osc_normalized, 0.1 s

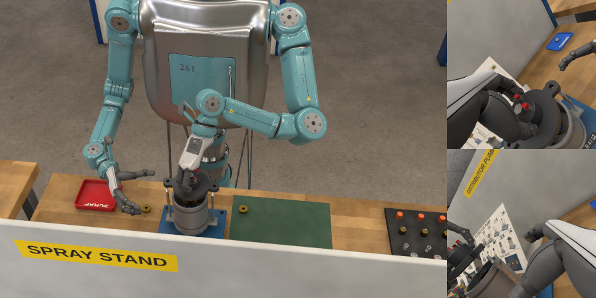R 422 -123 144, 7 100 -6, 100 -7 0, 96, tips 16 -21 118, 21 114 119, 4 116 120. L 431 15 226, 0 0 -100, -97 24 0, 43, tips 15 -18 124, 24 -76 125, 7 -76 125. Base. Camera 1250 199 1190, -70 -8 -71, -12 99 1

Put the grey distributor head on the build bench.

[0.000, 0.000, 0.000, 0.000, 0.000, 0.000, -1.00, 0.000, 0.000, 0.000, 0.000, 0.000, 0.000, 0.000, 0.000, 0.000, 0.032, 0.125, 0.005, 0.000, 0.000, 0.000, 0.41, 0.000, 0.000, 0.000, 0.000, 0.000, 0.000, 0.000, 0.000, 0.000, 0.000, 0.000, 0.000]
